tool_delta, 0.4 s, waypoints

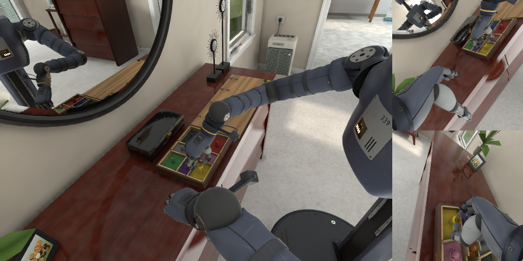R -42 627 524, -1 100 0, -85 -1 -53, 9, tips 18 30 107, 18 63 109, 7 45 64, -10 42 57, -22 41 52. L -50 510 262, 0 100 0, 64 0 -77, 96, tips 15 12 123, 21 -106 124, 4 -106 125, -13 -107 122, -28 -104 102. Base. Camera 1461, -6 65 76, 100 9 0

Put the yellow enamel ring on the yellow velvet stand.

R501500509500500500491t499503498i501494497m500500501r500500500l500500500 B500500500
